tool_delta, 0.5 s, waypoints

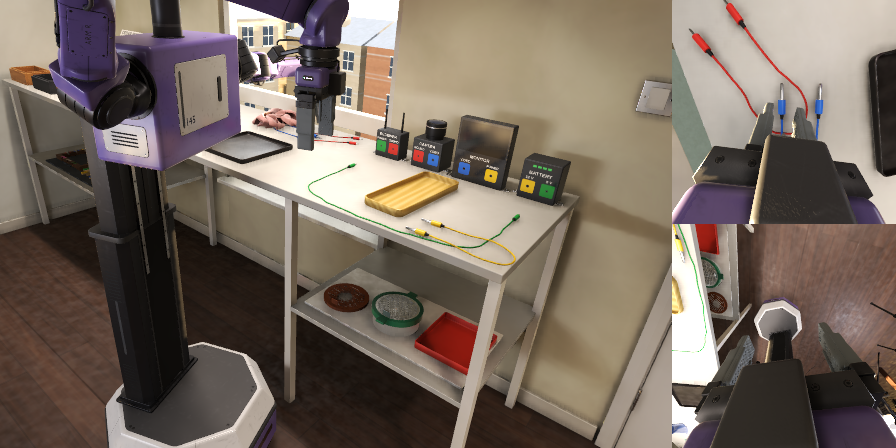R -23 243 845, 0 100 0, -32 0 -95, 94. L -60 469 1841, 18 93 -33, -88 0 -47, 30. Base. Camera 537, 2 45 89, 100 -5 0

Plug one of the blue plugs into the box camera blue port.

R500500500 L480499549500501501500 B500500500
